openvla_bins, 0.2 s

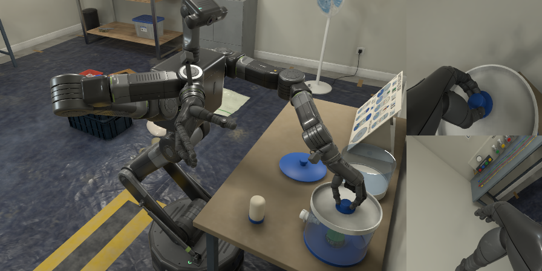R 19 10 709, 67 53 -52, -74 56 -39, 96, tips 15 -12 123, 21 106 124, 4 106 125, -13 107 122, -28 104 102. L 441 206 1011, 5 93 36, -85 -15 51, 23, tips 16 -27 124, 24 -65 125, 6 -66 124, -10 -43 56, -22 -42 51. Base. Camera 940, -3 -83 -56

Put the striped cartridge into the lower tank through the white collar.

128 128 128 128 128 128 255 128 128 128 128 128 128 128 128 128 128 128 128 128 128 128 128 128 128 128 128 128 22 127 134 131 129 124 130 128 125 130 128 128 128 128 128 128 128 128 128
